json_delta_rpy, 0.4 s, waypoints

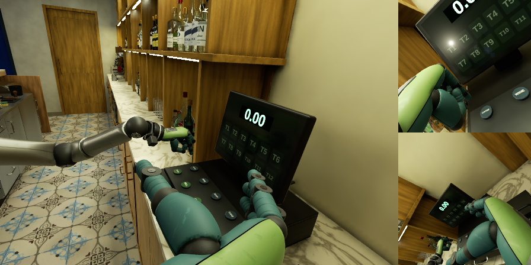R 537 -283 1362, 23 97 -3, 95 -23 -21, 96, tips 15 -12 123, 21 106 124, 4 106 125, -13 107 122, -28 104 102. L 743 205 1123, 52 -2 -85, -85 2 -52, 0, tips 21 -44 81, 18 -47 124, 6 -44 75, -10 -40 66, -22 -39 60. Camera 452 -434 1476, 42 83 -36, 90 -43 6

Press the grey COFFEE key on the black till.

{"right": {"position": {"x": -0.1, "y": 0.1, "z": 0.1}}, "left": {"position": {"x": 2.4, "y": 1.0, "z": -5.8}, "rotation": {"roll": 0.5, "pitch": 0.1, "yaw": 0.0}, "thumb": {"thumb_x": -0.1, "thumb_y": 0.1, "thumb_z": -0.1}, "index": {"index_x": 0.0, "index_y": -0.4, "index_z": 0.1}, "middle": {"middle_x": 0.3, "middle_y": 0.0, "middle_z": 0.6}, "ring": {"ring_x": -0.1, "ring_y": -0.1, "ring_z": -0.1}, "little": {"little_x": 0.1, "little_y": 0.0, "little_z": -0.1}}}
